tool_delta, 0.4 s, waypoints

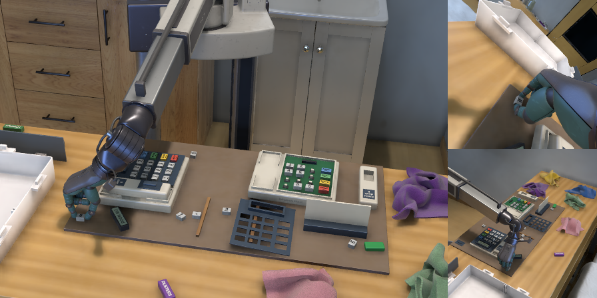R -310 999 1242, 0 100 -1, -99 0 11, 2, tips 15 35 122, 15 67 123, 6 36 86, -8 31 77, -18 32 69. Base. Camera 1025, 2 54 84, 100 -3 0

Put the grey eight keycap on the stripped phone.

R500496482500500500498t501510496i502490498m501497495r500498495l502498493 B500500500
